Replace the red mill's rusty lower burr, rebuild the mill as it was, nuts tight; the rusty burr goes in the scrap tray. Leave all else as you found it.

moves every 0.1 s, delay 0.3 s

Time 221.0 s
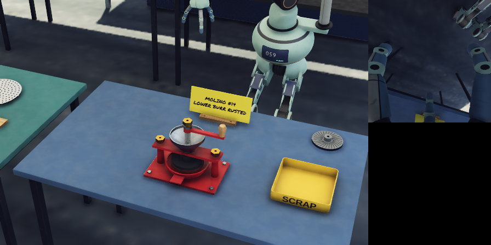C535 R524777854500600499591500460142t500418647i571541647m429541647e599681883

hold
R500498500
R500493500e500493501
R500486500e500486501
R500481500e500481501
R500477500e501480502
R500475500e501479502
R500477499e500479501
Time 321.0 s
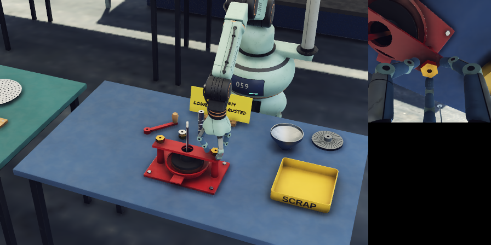C535 R533789617500600500592500461044t500470646i526515646m474515646e555685690

R500500500500555501500
R500500500500554501500
R500500500500554500500
R499500500500555500500
R499500500500553500500
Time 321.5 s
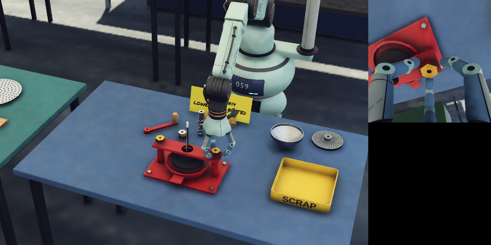C535 R533789617500600500516500401044t500470646i526515647m474515646e555685690

R500500500500553500500
R501500500500553500500
R500500500500555501500
R500500500500554501500
R500500500500554500500
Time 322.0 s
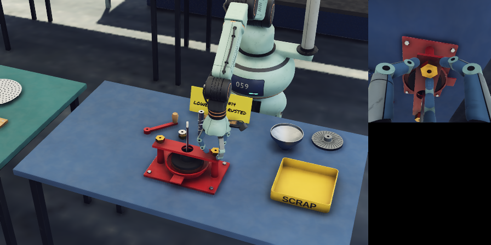C535 R533789617500600500425500434044t500470646i526515647m474515646e555685689

R500500501499553500500
R500500501500554501500
R500500500500555501500
R500500499500555500500
R500500500500554500500
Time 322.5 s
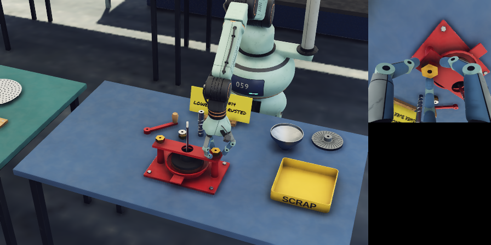C535 R533789617500600500404500528044t500470646i526515647m474515646e555685690

R500500500500553501500
R500500500500554501500
R500499500500551500500
R500500500500531500500
hold
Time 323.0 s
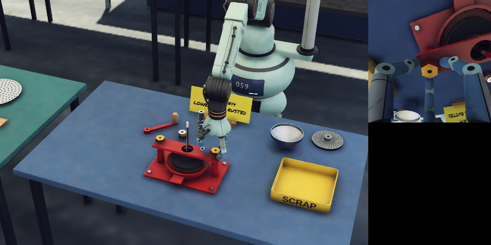C535 R533789617500600500474500597044t500470646i526515647m474515646e555685689

R501500500500502500500
hold
R500500500
hold
hold
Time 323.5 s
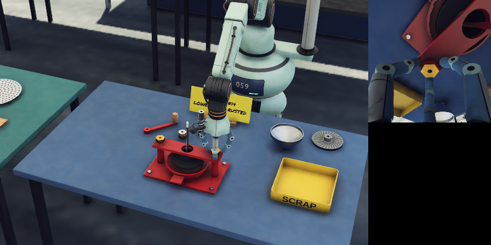C535 R533789617500600500513500599044t500470646i526515647m474515646e555685690

hold
R499501500
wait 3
R501500500500498500500t500511500i490494500m510495500
R501500500500494500500
R500500500500485500500t500511500i490494500m510495500
R500500500500475500500t500501499i497498498m502499498
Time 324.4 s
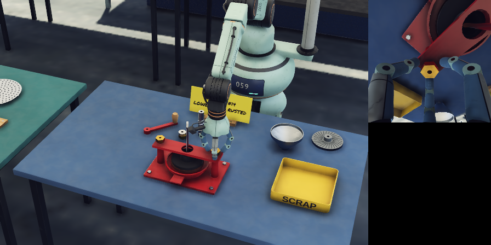C535 R533789617500600500512500599044t500470646i526515647m474515646e555685689

R500500500500462500500t500505497i492494495m508495495
R500500500500452500500t500510494i486491491m514492492
R500500500500448500500t500512494i485490491m516492492
R500499499500447499500t500511495i486490492m515493493
R500499499500446499500i487490493
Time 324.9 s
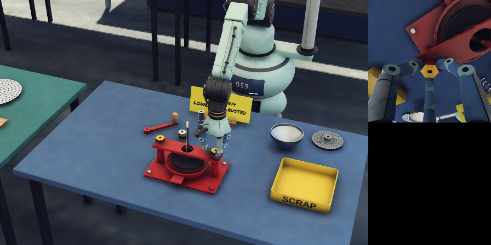C535 R533789617500600500474500596029t500478646i519512647m480511646e555685689

R500499500500446500500
R500499500500447500500i488489493
R500499500500445499500
R500499500500446499500
R500499500500447500500
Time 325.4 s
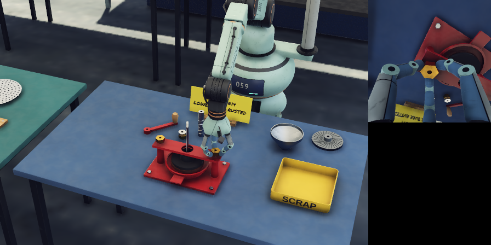C535 R533789617500600500405500531027t500479646i518512646m481511646e555685689

R500499500500446500500
R500499500500446499500
R500499500500446499500
R501499500500446500500
R501499500500445500500
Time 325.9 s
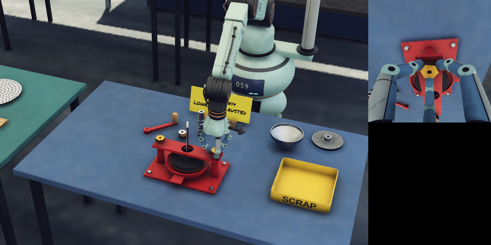C535 R533789617500600500423500436027t500479646i518511646m481511646e555685690

R500499500500445500500
R500499500500446500500
R500499500500446500500i488489493
R500499500501446500500
R500499500501446500500
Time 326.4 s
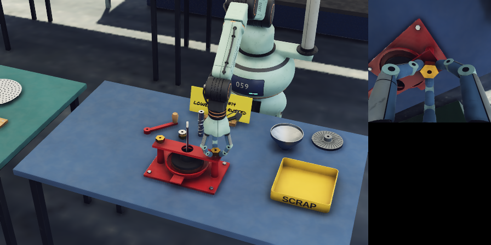C535 R533789617500600500514500401027t500479646i518511646m481511646e555685690

R500499500500445499500
R500499500500447499500
R500499500500447500500
R500499500500446500500
R500499500500445500500
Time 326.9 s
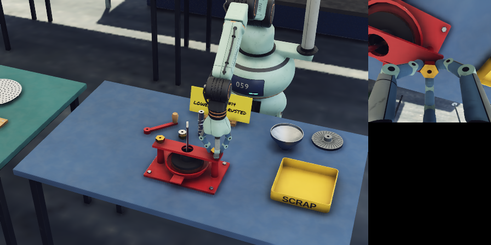C535 R533789617500600500592500460027t500478646i519511646m481511645e555685690

R500499500500446500500
R500499500500446500500
R499499500500449500500i488489493m513492494
R499499500500468500500
R499499500500489500500
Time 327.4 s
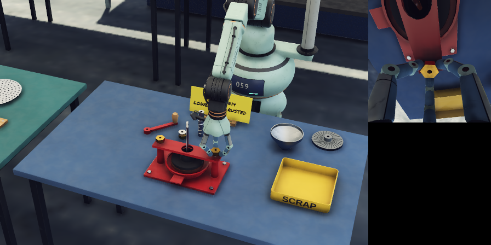C535 R533789617500600500583500556027t500478646i519511646m482511645e555685690

hold
R500499499500500500500
hold
Rt500509496i491491495m510494495
R499499500500503500500t500503499i497497499m503498499
